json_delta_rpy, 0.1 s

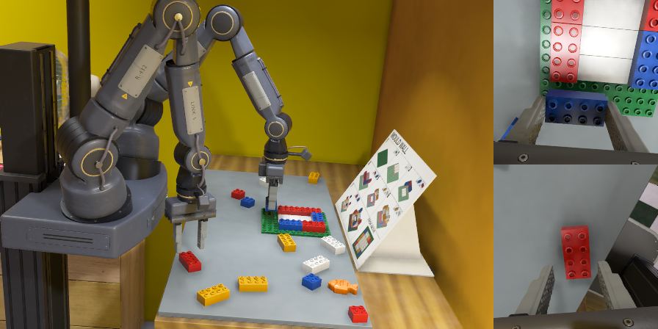R 277 -127 60, 0 0 -100, -84 -54 0, 48. L 459 189 66, 0 0 -100, 6 -100 0, 63. Base. Camera 475 -1299 666, -6 95 -32, 99 9 7

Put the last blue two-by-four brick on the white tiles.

{"left": {"position": {"x": 0.5, "y": 0.2, "z": -4.1}, "grip": 0.45}}
